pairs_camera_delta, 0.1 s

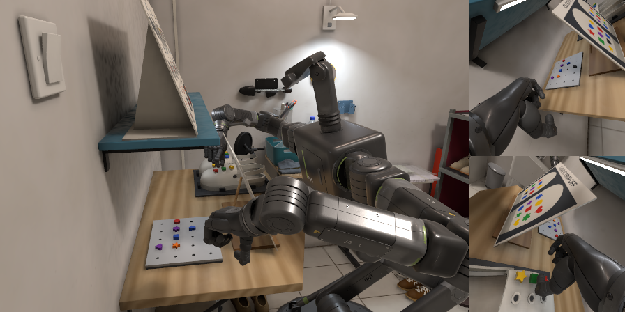R -56 44 1242, -4 99 16, -17 15 -97, 30, tips 18 13 111, 17 73 107, 6 44 74, -10 40 66, -21 39 60. L -15 195 679, -18 87 46, 66 46 -60, 23, tips 16 -20 106, 16 -73 107, 6 -44 74, -10 -40 66, -21 -39 59. Base. Camera 514, -1 -96 -29

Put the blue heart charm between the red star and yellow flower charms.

R: position x=-17 y=+8 z=-25 rotation rx=-6.8 ry=-5.1 rz=+2.2 grip=-6 thumb thumb_x=-1 thumb_y=+7 thumb_z=-5 index index_x=+0 index_y=+0 index_z=+0 middle middle_x=+0 middle_y=+0 middle_z=-1 ring ring_x=+0 ring_y=+0 ring_z=+0 little little_x=+0 little_y=+0 little_z=+0 | L: position x=+0 y=+1 z=+0 rotation rx=+0.1 ry=+0.0 rz=-0.1 grip=+1 thumb thumb_x=+1 thumb_y=+1 thumb_z=+0 index index_x=+0 index_y=+0 index_z=+0 middle middle_x=+0 middle_y=+0 middle_z=+0 ring ring_x=+0 ring_y=+0 ring_z=+0 little little_x=+0 little_y=+0 little_z=+0
